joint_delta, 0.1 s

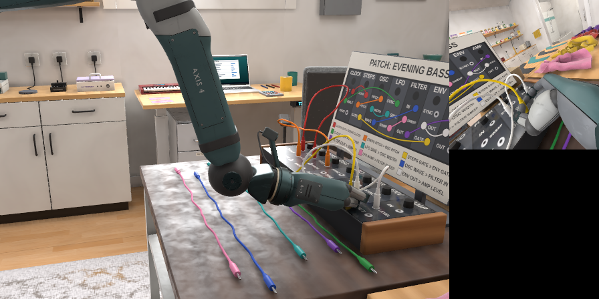R joints 36 72 91 -56 76, 648 -379 879, 93 5 -37, 6 -100 1, 0, tips 21 37 105, 19 56 108, 6 45 63. Torso joints 705. Camera -11 -821 1188, 61 75 -28, 77 -63 -1

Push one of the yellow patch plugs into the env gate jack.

R500493506509503501t499500500i500499500m500500500
